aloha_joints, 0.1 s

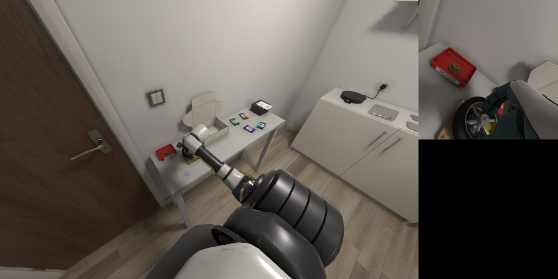R joints 10 27 98 16 -69 15, 499 -400 84, 2 -3 -100, 98 -19 3, 34, tips 15 21 124, 23 70 125, 6 70 125, -10 41 64, -22 40 57. Torso joints 403. Base. Head -48 45. Camera 51 -66 708, 47 -53 -71, -75 -67 1
[0.170, 0.466, 1.709, 0.285, -1.205, 0.257, 0.36, 0.015, 0.021, 0.124, 0.023, 0.070, 0.125, 0.006, 0.070, 0.125, -0.010, 0.041, 0.064, -0.022, 0.040, 0.057, 0.403, 0.000, 0.000, 0.000, -0.843, 0.777]

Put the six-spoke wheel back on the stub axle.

[0.166, 0.504, 1.781, 0.346, -1.260, 0.237, 0.37, 0.015, 0.020, 0.124, 0.023, 0.070, 0.125, 0.006, 0.070, 0.125, -0.010, 0.041, 0.066, -0.022, 0.040, 0.059, 0.403, 0.000, 0.000, 0.000, -0.842, 0.777]
